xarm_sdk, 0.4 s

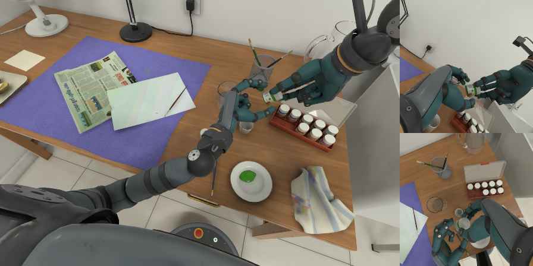R 467 -57 971, -14 70 -70, 58 -52 -63, 25, tips 16 25 124, 24 65 125, 6 66 125, -10 43 56, -22 42 51. L 455 -30 953, 61 -79 -8, -77 -56 -31, 45, tips 15 -17 124, 24 -77 125, 6 -77 125, -10 -41 66, -21 -39 60. Camera 120 21 1280, 50 17 -85, 32 -95 0
right.set_servo_cartesian([466.8, -57.1, 970.8, -138.1, -19.1, 31.6])
right.set_gripper_position(224)
right.move_thumb(15.8, 25.4, 124.4)
right.move_index(24.3, 65.1, 125.4)
right.move_middle(6.3, 66.2, 124.6)
right.move_ring(-10.5, 43.4, 56.2)
right.move_little(-22.0, 41.7, 50.9)
left.set_servo_cartesian([455.5, -30.1, 952.5, -104.7, -71.2, -128.4])
left.set_gripper_position(397)
left.move_thumb(15.2, -16.9, 124.4)
left.move_index(23.5, -76.6, 125.2)
left.move_middle(6.2, -76.8, 125.3)
left.move_ring(-9.7, -40.6, 65.9)
left.move_little(-21.1, -39.1, 59.7)

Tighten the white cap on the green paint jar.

right.set_servo_cartesian([468.0, -57.9, 969.2, -139.1, -19.8, 34.2])
right.set_gripper_position(92)
right.move_thumb(17.0, 38.1, 121.5)
right.move_index(23.1, 58.9, 123.6)
right.move_middle(6.3, 61.1, 122.8)
right.move_ring(-10.4, 43.2, 55.2)
right.move_little(-22.1, 41.7, 51.2)
left.set_servo_cartesian([440.5, 22.1, 950.9, -111.8, -70.0, -117.6])
left.set_gripper_position(407)
left.move_thumb(15.2, -16.2, 124.4)
left.move_index(23.6, -76.7, 125.2)
left.move_middle(6.2, -76.7, 125.1)
left.move_ring(-9.9, -40.7, 65.2)
left.move_little(-20.8, -39.0, 59.7)
